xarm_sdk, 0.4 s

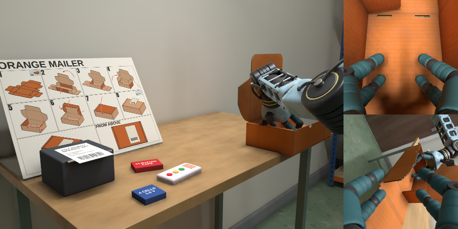R 290 -207 847, 15 94 -29, 39 22 90, 47, tips 18 -31 131, 19 32 131, -19 31 131, -19 -32 131. L 411 -3 808, -9 -57 -82, -99 15 0, 47, tips 19 32 131, 19 -31 130, -19 -32 131, -19 31 131. Base. Camera 120 947 1057, 60 -78 -19, -79 -61 -1
right.set_servo_cartesian([290.2, -206.9, 847.5, 108.2, -19.4, 164.5])
right.set_gripper_position(361)
right.move_thumb(18.0, -31.5, 131.3)
right.move_index(18.6, 32.1, 131.3)
right.move_middle(-18.6, 31.4, 130.9)
right.move_ring(-18.6, -32.0, 130.8)
left.set_servo_cartesian([410.8, -3.5, 808.0, 179.9, -34.9, -98.7])
left.set_gripper_position(359)
left.move_thumb(18.7, 32.1, 130.7)
left.move_index(18.6, -31.2, 130.5)
left.move_middle(-18.6, -31.7, 130.9)
left.move_ring(-18.6, 31.4, 131.0)
base.move(0.0, 0.0, 0.0)

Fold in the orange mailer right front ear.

right.set_servo_cartesian([257.5, -166.4, 849.6, 107.9, 0.0, 171.4])
right.set_gripper_position(359)
right.move_thumb(18.2, -31.6, 130.5)
right.move_index(18.6, 31.8, 130.9)
right.move_middle(-18.6, 31.8, 130.9)
right.move_ring(-18.6, -32.2, 130.8)
left.set_servo_cartesian([410.5, -3.4, 800.5, 180.2, -35.0, -98.7])
left.set_gripper_position(361)
left.move_thumb(18.7, 32.3, 130.7)
left.move_index(18.6, -31.5, 130.5)
left.move_middle(-18.6, -34.0, 132.0)
left.move_ring(-18.6, 33.3, 132.1)
